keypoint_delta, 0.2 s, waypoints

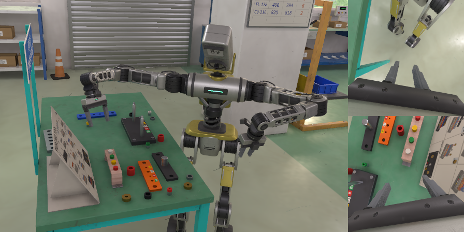R -318 691 1465, 27 93 -24, -68 0 -73, 85. L 374 758 1345, -11 94 33, 96 0 30, 36. Base. Camera 861, 2 40 92, 100 -6 0

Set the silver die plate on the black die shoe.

R468509524504495449464494499 L500500500500499500500499500
